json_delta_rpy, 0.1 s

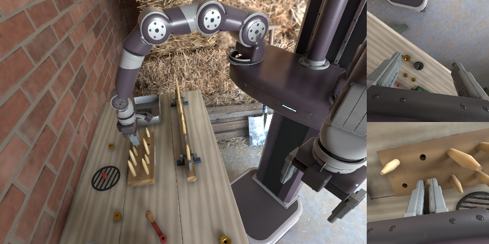R 513 -338 68, -1 0 -100, 46 89 0, 12. L 322 245 274, 0 0 -100, 0 100 0, 94. Base. Camera 624 290 684, -37 -65 -67, -83 56 -9

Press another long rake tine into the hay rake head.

{"right": {"position": {"x": 0.5, "y": -0.1, "z": 4.0}, "grip": 0.00}}
